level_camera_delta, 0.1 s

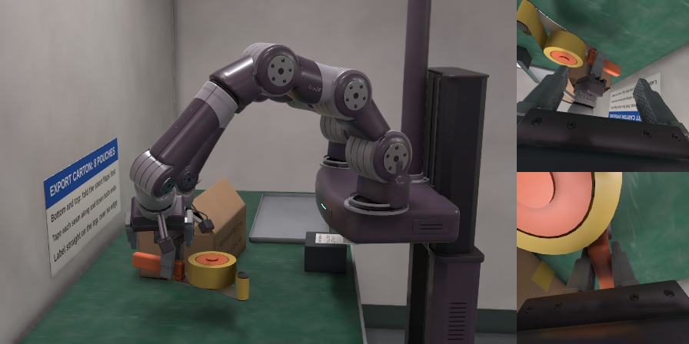R -198 559 1386, -12 99 1, -40 -4 -92, 26. L -189 423 1206, -7 75 66, -99 0 -10, 94. Base. Camera 658, 0 23 97, 100 0 0

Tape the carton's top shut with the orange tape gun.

R493447518494497509474 L495497519499500500501
